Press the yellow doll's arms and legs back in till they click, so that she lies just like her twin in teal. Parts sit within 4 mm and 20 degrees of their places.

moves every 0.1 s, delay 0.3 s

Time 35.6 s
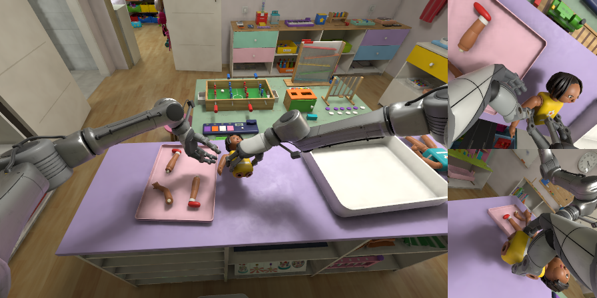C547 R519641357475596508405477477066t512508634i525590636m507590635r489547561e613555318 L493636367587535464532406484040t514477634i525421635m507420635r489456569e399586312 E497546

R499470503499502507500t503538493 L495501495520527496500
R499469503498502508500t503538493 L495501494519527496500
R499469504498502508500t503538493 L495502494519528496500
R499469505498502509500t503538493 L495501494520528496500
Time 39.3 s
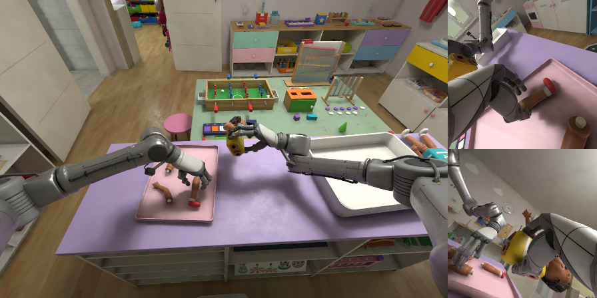C547 R514627373410544505457410507066t512508634i525590636m507590635r489547561e615594306 L475657348500600502400500510041t514478634i526420635m507421636r489456571e384598296 E497546

Rt503538493 Lt500498500i500501500m500502500r500501500
Rt503538493 Lt500501500m500500501r500500501
Rt503538493 Lm500501500
Rt503538493 Lt501497500i500504500m500504500
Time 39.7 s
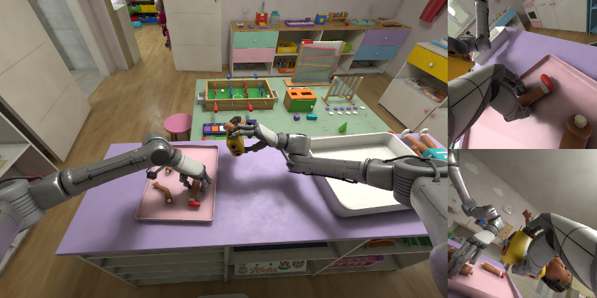C547 R514627373410544505457410507066t512508634i525590636m507590635r489547561e615594306 L476661348500600502400500510036t514475634i526423635m507423635r489457571e385600295 E497546

Rt503538493 Li500505500m500506499
Rt503538493 Lt501496500
Rt503538493 Lt500497500i500505500m500505500
Rt503538493 Lt500497500i500505500m500504500
Rt503538493 Lt500497500i500505500m500504500
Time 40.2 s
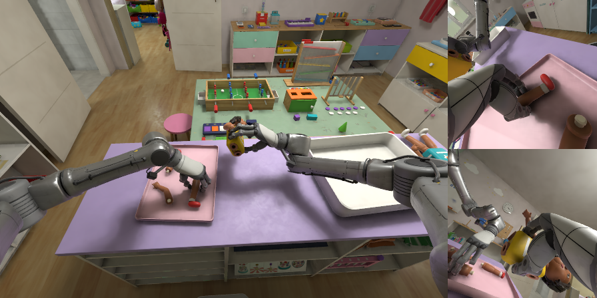C547 R514627373410544505457410507066t512508634i525590636m507590635r489547561e615594306 L476661348500600502400500510029t515473634i525427635m507428635r489457572e385600295 E497546

Rt503538493 Lt500501500i500505500m500499500
Rt503538493 Lt500495499i500502499m500503499r500500499
Rt503538493 Lt502481495i499508497m500509496r500500497
Rt503538493 Lt503468489i498513495m499515494
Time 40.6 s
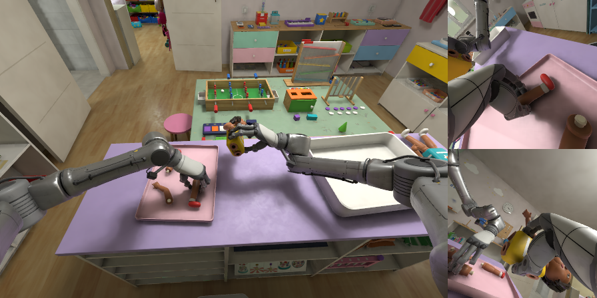C547 R514627373410544505457410507066t512508634i525590636m507590635r489547561e615594306 L476661348500600502400500510023t515471634i526432636m507431635r489457572e385600295 E497546

Rt503538493 Lt504466486i497516494m499516492r500500497
Rt503538493 Lt504466486i497517494m499517492r500500497
Rt503538493 Lt503467487r500500497
Rt503538493 Lt503467487r500500497
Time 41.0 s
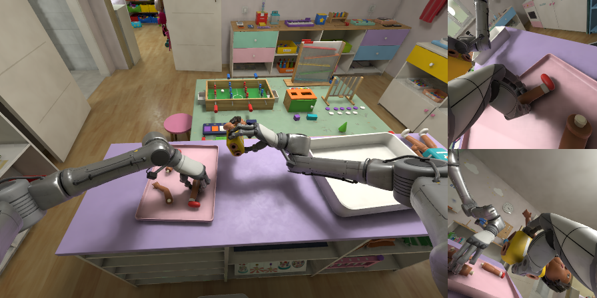C547 R514627373410544505457410507066t512508634i525590636m507590635r489547561e615594306 L476661348500600502400500510020t515469634i526433635m507432635r489457569e385600295 E497546

Rt503538493 Lt503467487r500500497
Rt503538493 Lt503467487r500499497
R500497499t503538493 L500498499t503467487r500499497
R499490499501500501500t503538493 L500494499t503467487r500499497
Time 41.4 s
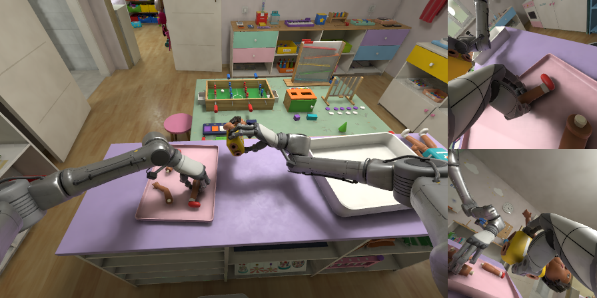C547 R514627373410544505457410507066t512508634i525590636m507590635r489547561e615594306 L476661348500600502400500510019t515468634i525433635m507432635r489457566e385600295 E497546

R499481498502501502500t503538493 L500488499t503467487r500499498
R498467497503503502500t503538493e511488497 L502480498501501499500t503467487
R497457497503506502500t503538493 L506474497502501497500t503467487r500498499
R495457496505508503500t503538493 L514469496504503494500t503467487
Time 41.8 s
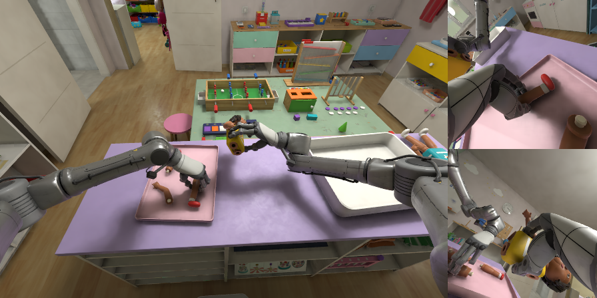C547 R514625373410543506457410507066t512508634i525590636m507590635r489547561e615594306 L476659348500600502400500510019t515468634i525433635m507432635r489455562e385600295 E497546

R494471495507510503500t503538493 L522468495506504490500t503467487
R494497496508511504500t503538493 L532467493509506485500t503467487
R493522496507511504500t503538493 L538470492510507482500t503467487
R493541496506509504500t503538493 L539476494510507483500t503467487
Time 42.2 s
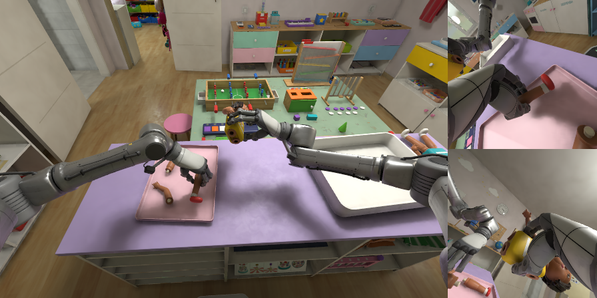C547 R513609373410539516461408505066t512508634i525590636m507590635r489547561e621590303 L480649347507600506401506513019t515468634i525433635m507432635r489453560e384597296 E497546

R495546497504506503500t503538493 L536483496509506485500t503467487
R497538498503504502500t503538493 L528494500507505489500t503467487
R498525498t503538493 L520502503504503493500t503467487
R498511498501501500500t503538493 L512506504t503467487
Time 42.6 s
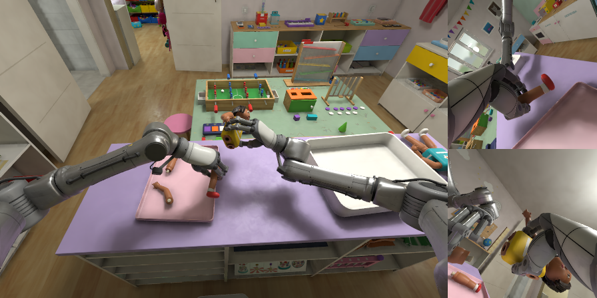C547 R510619372411533532466406502066t512508634i525590636m507590635r489547561e619603296 L496637345530594518406526524019t515468634i525433635m507432635r489453560e386601296 E497546

R499503498t503538493 L506506504t503467487
Rt503538493 L502504501t503467487
Rt503538493 Lt503467487
Rt503538493 Lt503467487
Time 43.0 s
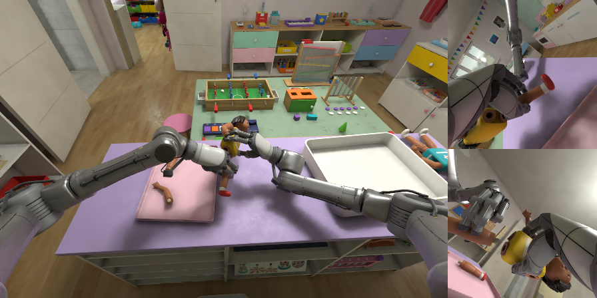C547 R509629372412531535468405501066t512508634i525590636m507590635r489547561e615611293 L504638347539590521410532529019t515468634i525433635m507432635r489453560e391606296 E497546

Rt502538493 Lt503467487
Rt502538493 L500499500t503467487
Rt502538493 L498498504500498501500t503467487
Rt502538493 L497497507499496502500t503467487
Rt502538493 L498496508499497502500t503467487
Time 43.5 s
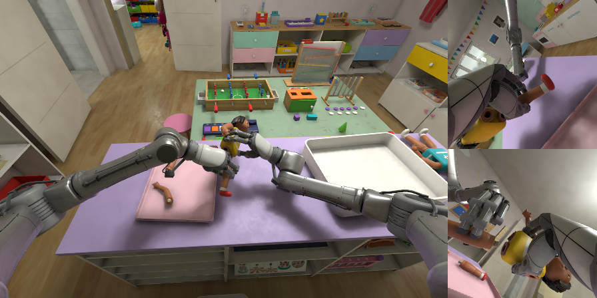C547 R509629372412531535467405501066t512508634i525590636m507590635r489547561e615611293 L505639347539590521410532529019t515468634i525433635m507432635r489453560e392606296 E497546

Rt502538493 L501496507t503467487
Rt502538493i500481497 L502496507t503467487
R500499499t502538493 L501497507t503467487
Rt502538493i499481498 L501497506t503467487
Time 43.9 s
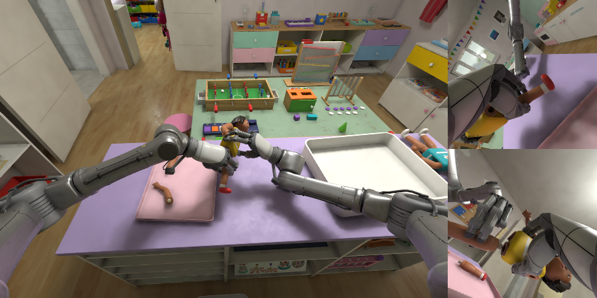C547 R509629372412531535467405501066t512508634i525590636m507590635r489547561e615611293 L504638351536591521408531525019t515468634i525433635m507432635r489453560e393605298 E497546

R499500497t502539493 L501496506t503467487
R499500496t502539493i499482498 L501497504t503467487
R499500495t502539493 L500497504t503467487
R499500494t502539493 L500496505t503467487
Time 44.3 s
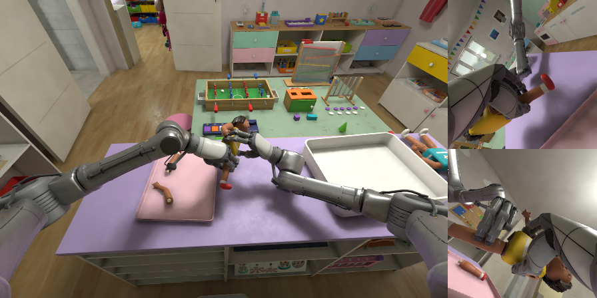C547 R509629372412531536467405501066t512507634i526589635m507589635r489547561e615611293 L505637353536591521408531525019t515468634i526433635m507432635r489453560e394604300 E497546

R499501493t502539493 L500495506t503467487
R498501493t502539493 Lt503467487
Rt503541492i499483498m500484497 Lt504467487
R498501495t503541492 L499496503t504467487
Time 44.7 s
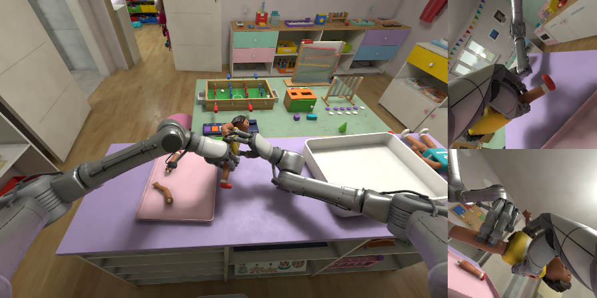C547 R509629372412531536467405501066t512508634i525590635m506590635r489547561e615612293 L505637354536591520408531526019t516468634i526433635m508432635r489453560e395604301 E497546

R499501496t503541492 L499497501t504467487
R499500497t503540492 L498498499t504467487
R499499498t503540492 L498499497t504467487
R500499500t503540492 L498499496t504467487
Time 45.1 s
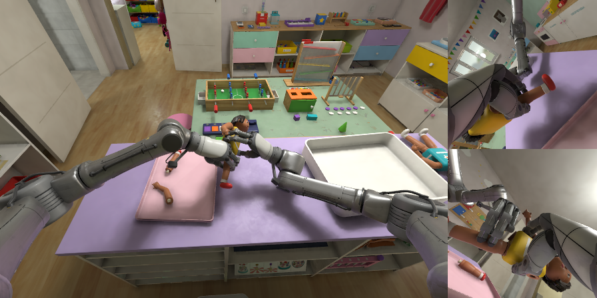C547 R509629372412531536467406500066t512508634i525590635m506590635r489547561e615612293 L505637354536591521408531526019t516468634i526433635m508432635r489453560e395604301 E497546

Rt503540492 L499500496t504467487
R501498501t503540492 L499500496t504467487
Rt503540492 Lt504467487
Rt503540492m499483496 Lt504467486
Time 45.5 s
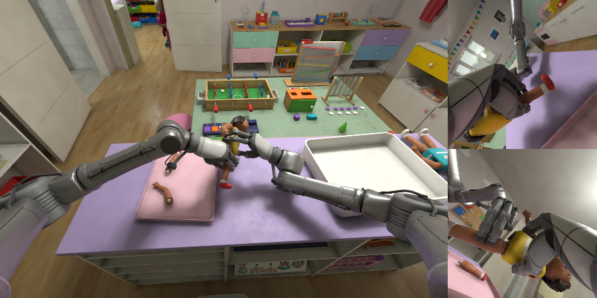C547 R509629372412531535468405501066t512508634i525591635m507590635r489547561e614612293 L505637354536591522408531526019t516468634i526433635m507432635r489453560e394604300 E497546

Rt504540492 Lt503467486m499517493
Rt504540492 Lt502474491i498513496m499513495
Rt504540492 Lt501491498i499504499m499505499
Rt504540492 Lt500501500i500499500m499500500
Rt504540492
Rt504540492 Li500499500m501499500
Rt504540492 Lt500500499i500499500m501499499
Rt504540492 Lt500502500i500497500m501497499
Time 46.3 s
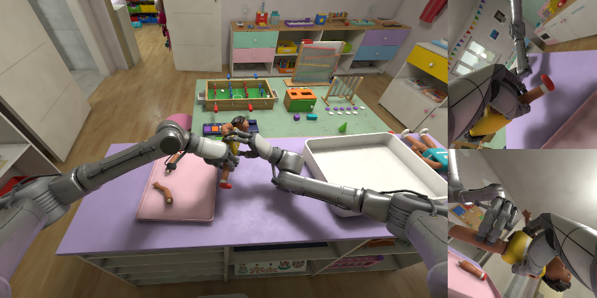C547 R509629372412531535468405502066t512508634i525590635m507590635r489547561e614612293 L505637353536591522408531526021t515470634i525432635m507431636r489453560e394604300 E497546

Rt504540492 Lt499506500i500493500m500494499r500501503
Rt504540492 Lt499504500r500501506
Rt504540492
Rt504540492 L499498499r500501506
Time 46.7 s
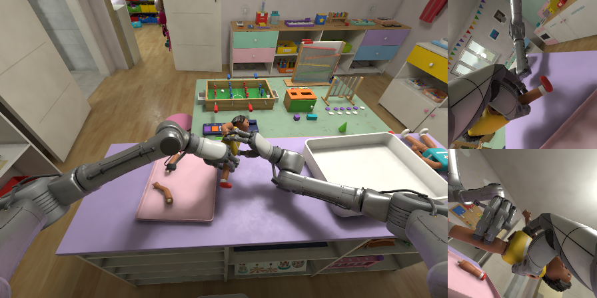C547 R509629373412531536467405501066t512508634i525590635m507590635r489547561e614611293 L505637353536591521408531525025t515471634i525430635m508429635r489453560e394604299 E497546

Rt504540492 L498495498t499504501i500496500m499496501r500502505
Rt504540492 L496490497r500502504
Rt504540492 L491485497500500501500
Rt504540492 L485482500499500502500m500499500r500500501
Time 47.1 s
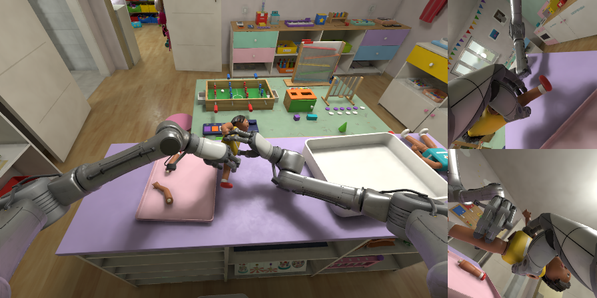C547 R509629373412531535467405501066t512508634i525590635m507590635r489547561e614611293 L505637353536591521408531525034t514475634i525424636m507424635r489455567e394604299 E497546

Rt504540492 L475486508497500504500
Rt504540492 L467494516496500506500
Rt504540492 L459503525495500508500
Rt505540492 L453510531494500509500
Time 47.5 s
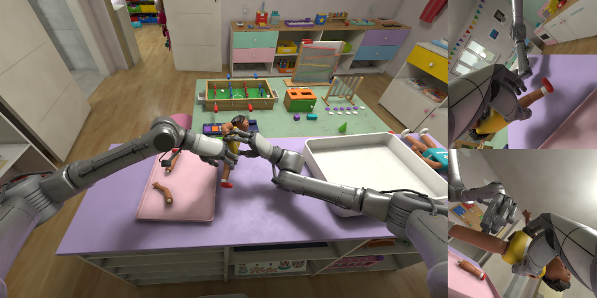C547 R509629373412531535467405501066t512508634i525590635m507590635r489547561e614611293 L501632353535591521408529525042t514479635i525421636m507420636r489457571e391601300 E497546

Rt505540492 L451514534493500510500
Rt505540492 L451514535493500511500
Rt505540492 L451514535493500512500
Rt505540492 L451514534493499512500
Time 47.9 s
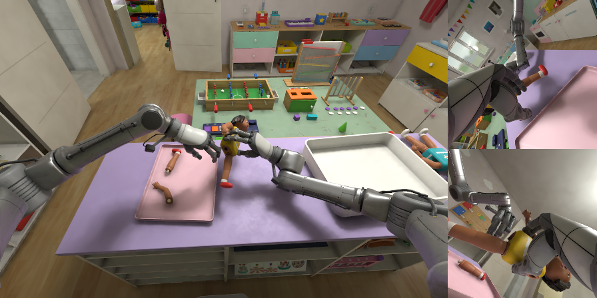C547 R509629373412531535467405501066t512508634i525590635m507590635r489547561e615611293 L484633362525596515405521523042t514479635i525421636m507420636r489456571e388593302 E497546

Rt505540492 L454513532494499511500e521483521
Rt505540492 L459512528495500510500e525484522
Rt505540492 L470508521496500507500
Rt505540492 L481506513498500505500
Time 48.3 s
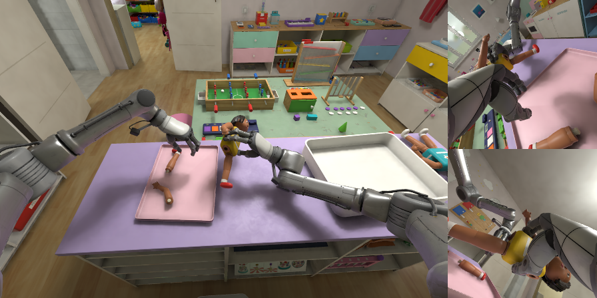C547 R509629373412531536467406501066t512508634i525590635m507590635r489547561e615611293 L463640377511599504403509522042t514479635i525421636m507420636r489456571e392587308 E497546

Rt505540492 L491502506499500504500
Rt505540492
Rt505540492
Rt505540492
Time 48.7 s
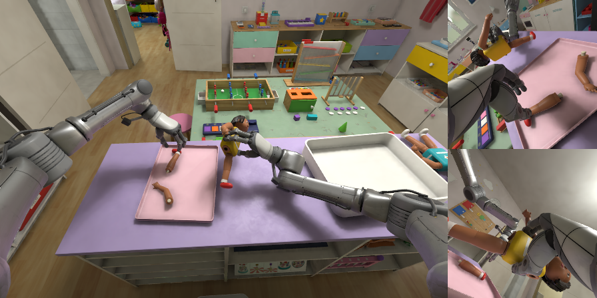C547 R509629372412531536467406501066t512508634i525590635m507590635r489547561e615611293 L449644386501600497402502521042t514479635i525421636m507420636r489456571e400582314 E497546

Rt505540492 L500500498
Rt505540492 L500504496501500500500
Rt505540492 L500508493501501500500
Rt505540492 L501514489
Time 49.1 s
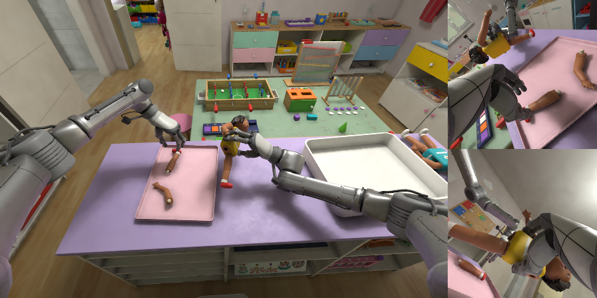C547 R509629372412531535467405501066t512508634i525590635m507590635r489547561e615611293 L449644387499600497402500521042t514479635i525421636m507420636r489456571e401582315 E497546

Rt505540492 L501520487501501500500
Rt505540492 L501523488501501499500
Rt505540492 L500522491501501499500
Rt505540492 L501519495
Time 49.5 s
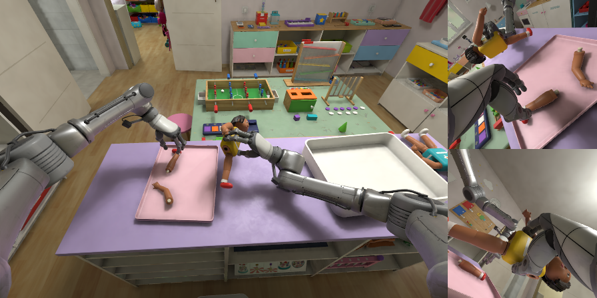C547 R509629373412531535467405501066t512508634i525590635m507590635r489547561e615611293 L449648385499600498402500522042t514479635i525421636m507420636r489456571e399584313 E497546

Rt506540492 L500516497t501496500i500502500m500502500
Rt506540492 L500511499t501494499
Rt506540492 L500506499t501489498i500504499m500504499r500500498
Rt506540492 L500502498t500498500i500501500m500501500r500500501
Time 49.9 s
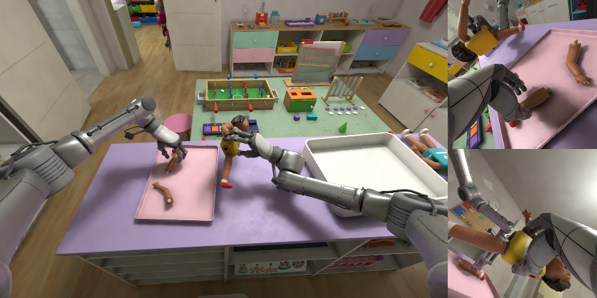C547 R509629373412531535467406501066t512508634i525590635m507590635r489547561e615611293 L449656382500600499403500523042t514479635i525421636m507420636r489456571e399590310 E497546

Rt506540492 Lt500502500m500501500r500500501
Rt506540492
Rt506540492 L500499499t500499500i500501500m500502500
Rt506540492 Lt501496500i500505500m500505500
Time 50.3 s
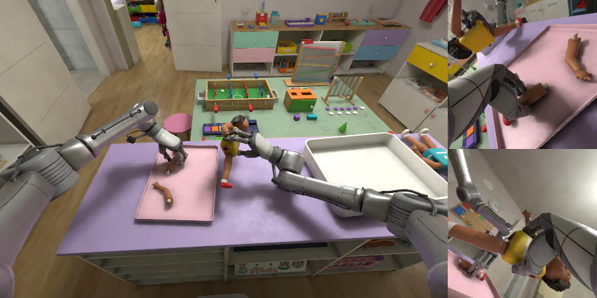C547 R509629373412531535467405501066t512508634i525590635m507590635r489547561e615611293 L449661381500600499403500523031t515471634i525424635m507424635r489456570e400592310 E497546

Rt506540492 L500499499i500505500m500505500
Rt506540492 Lt501496500i500505500m500505500
Rt506540492 Lt501497500i500505500m500505500
Rt506540492 Lt500497500i500505500m500505500
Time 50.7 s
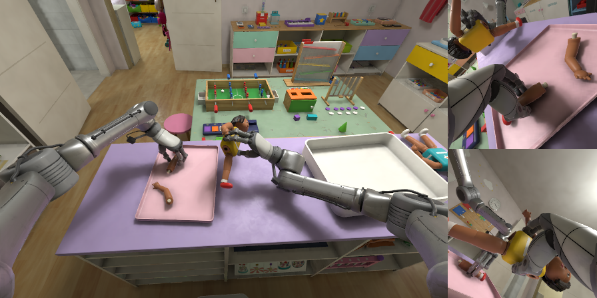C547 R509629373412531535467405501066t512508634i525590635m507590635r489547561e615611293 L449661382500600499403500523033t515474634i525423635m507424635r489456572e400592310 E497546

Lt500497500i500505500m500505500
Lt500501500i500500499m500505500
Lt501493498i499504498m500503498r500500499
Lt502479494i499510497m500508496r500500497
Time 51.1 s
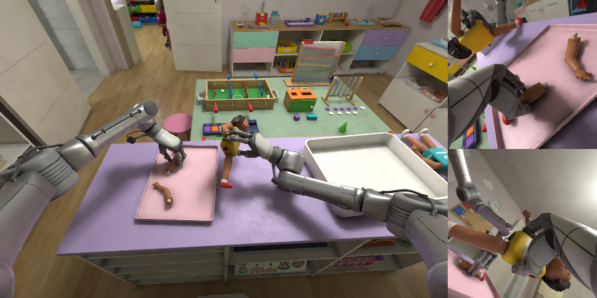C547 R509629373412531535467405501066t512508634i525590635m507590635r489547561e615611293 L449661382500600499403500523022t515469634i526430636m507431635r489456572e400592310 E497546

Lt504467487i498516495m499513493
Lt504465486i498517494m499515493r500500497
Lt504466486i497518494m499516493r500500497
Lt504467486r500500497
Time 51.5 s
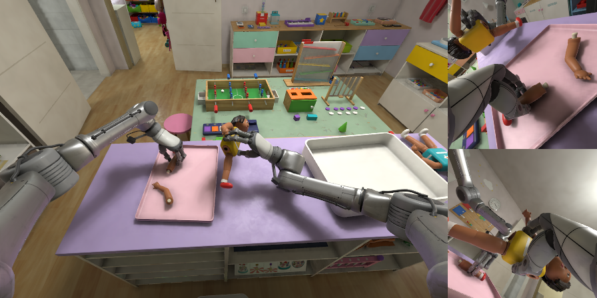C547 R509629373412531535467405501066t512508634i525590635m507590635r489547561e615611293 L449661382500600499403500523019t515469634i525432635m507434635r489456571e400592310 E497546

Lt504467486r500500497
Lt504467486r500500497
Lt504467486r500499497
R500498498500500499500 L500498499t504467486r500499497
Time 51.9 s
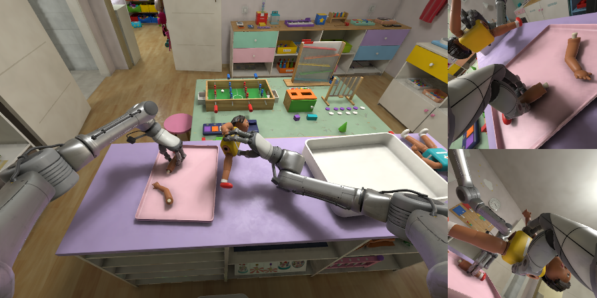C547 R509629373412531535467405501066t512508634i525590635m507590635r489547561e615611293 L449661382500600499403500523017t516467634i526433635m507434635r489456567e400592310 E497546

R499498498500501498500 L500494498500501501500t504467486r500499497
R498498498500503496500 L500488498499501501500t504467486i497518493r500499498
R497497497500505494500 L501480498498499501500t504467486e499489505
R497496496499507491500e508500493 L502476498497496501500t504467486r500498499e497486505
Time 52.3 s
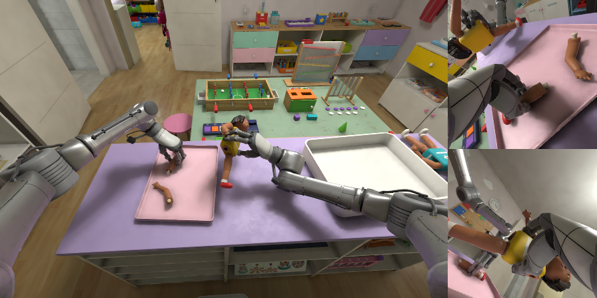C547 R509629372412531535467406501066t512508634i525590635m507590635r489547561e615611293 L449661382500600499403500523017t516467634i526433635m507434635r489455563e400592310 E497546

R496496495499508489500 L503477497494492502500t504467486
R495495495499509488500 L506481495490488503500t504467486
R495496494499509488500 L507488494486484504500t504467486
R495496495500509488500 L508493494484481504500t504467486
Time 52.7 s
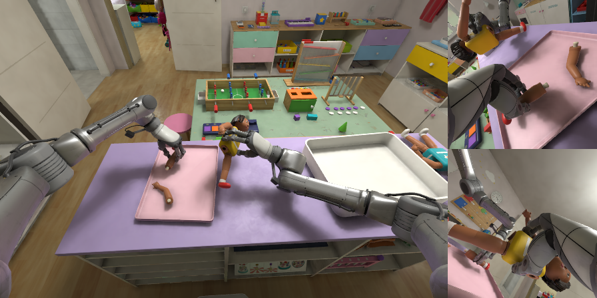C547 R508628372418539541459409505066t512508634i525590635m507590635r489547561e617611290 L449654381498600496402499522017t516467634i526433635m507434635r489454561e398587311 E497546

R494496495500509488500 L509495494483480505500t504467486
R494496495499509488500 L509495494483480505500t504467486
R494496495499509487500 L509495493484480505500t504467486
R494496496499509487500 L508496493484480505500t504467486
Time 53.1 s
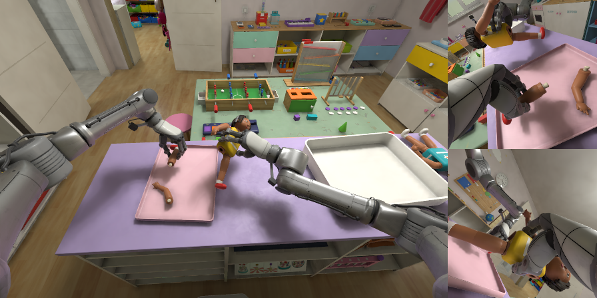C547 R507628371432553550445418513066t512508634i525590635m507590635r489547561e618616284 L452649379496597477400496500017t516467634i526433635m507434635r489453560e399584313 E497546

R494496496499509488500 L508496493483479506500t504467486
R494497496499509488500 L507496493483479506500t504467486
R494497495499509488500 L507495493484480505500t504467486e503496503
R494496496500509487500 L507495492484480505500t504467486
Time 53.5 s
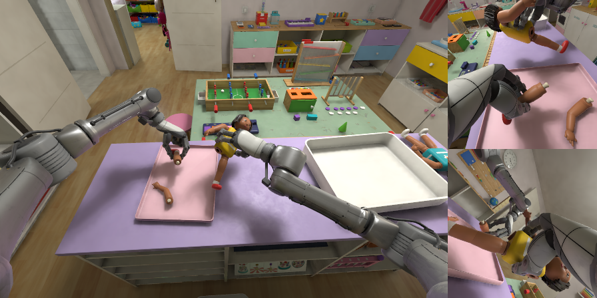C547 R505628370447564556434428521066t512509634i525590635m507590635r489547561e612625279 L455647376498590456404486477017t516467634i526433635m507434635r489453560e401584315 E497546

R494497496499509487500 L507496492483480505500t504467486
R493497496499509488500 L507497492483480505500t504467486
R493497496499509488500 L507497492483480505500t504467486
R493497496499509487500 L507496491483479505500t504467486
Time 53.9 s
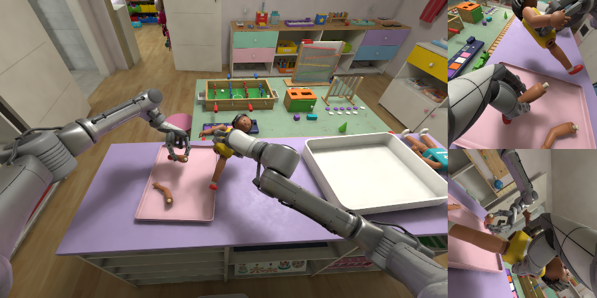C547 R504627369470574560425443533066t512509634i525590635m507591635r489547561e604630280 L459645372509575434418468453017t516467634i526433635m507434635r489453560e402582315 E497546

R494497496499509487500 L507496490483479505500t504467486
R494497496499509488500 L507496491484480506500t504467486
R494497497499509488500 L507496491483480506500t504467486e494496498
R494498497499509487500 L507496490483480505500t504467486e492494497
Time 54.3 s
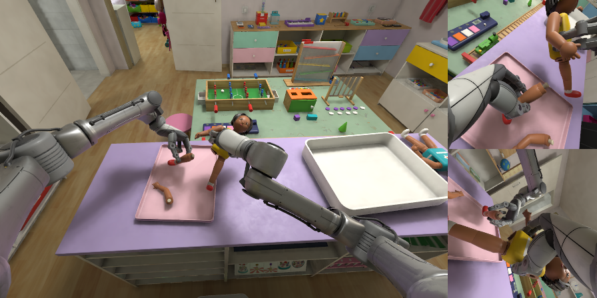C547 R502627368492579561421457544066t512509634i525591635m507591635r489547561e595631285 L463643368526557422437449441017t516467634i526433635m507434635r489453560e400583314 E497546

R494497497499508488500 L508497489485481505500t504467486e491497496
R494497496499507490500 L510498488487484504500t504467486
R496498497499506492500 L513499486490488503500t504467486
R498498498500504495500 L515500485494493502500t504467486
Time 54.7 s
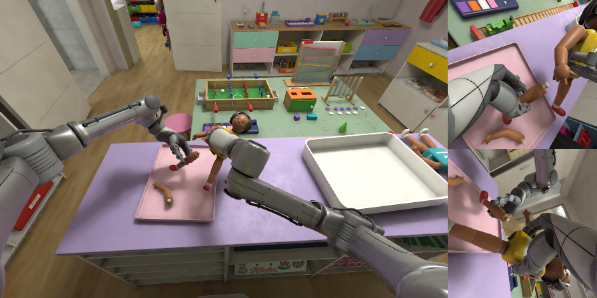C547 R501626367514579560421472555066t512509634i525591635m507591635r489547561e585630292 L467641365545541421460430441017t516467634i526433635m507434635r489453560e395581312 E497546

R500499499500502497500 L514501487497497501500t504467486
R501499499 L510501491t504467486
L506500495t504467486
Lt504467486
